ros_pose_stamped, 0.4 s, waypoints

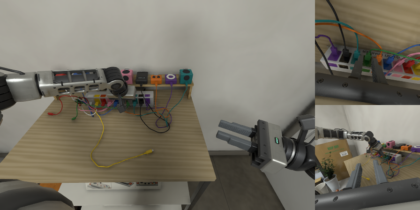R 390 -25 217, 4 100 0, 100 -4 1, 29. L 510 379 74, 42 18 -89, -39 92 0, 22. Base. Head 25 42. Camera 116 35 506, 67 31 -67, 42 -91 0
right_pose: {position: {x: 0.3904, y: -0.0253, z: 0.2167}, orientation: {x: -0.508, y: -0.493, z: -0.510, w: 0.489}}
right_gripper: {position: 0.0289}
left_pose: {position: {x: 0.5101, y: 0.3792, z: 0.0742}, orientation: {x: -0.191, y: 0.953, z: 0.048, w: 0.232}}
left_gripper: {position: 0.0219}
base: {forward: 0.0000, left: 0.0000, turn_left: 0.000}
head: {pan: 0.435, tilt: 0.734}

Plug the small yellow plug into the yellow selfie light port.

right_pose: {position: {x: 0.3904, y: -0.0240, z: 0.2158}, orientation: {x: -0.508, y: -0.493, z: -0.510, w: 0.488}}
left_pose: {position: {x: 0.4610, y: 0.3374, z: 0.1025}, orientation: {x: 0.073, y: 0.970, z: -0.016, w: 0.232}}
base: {forward: 0.0001, left: 0.0001, turn_left: 0.000}
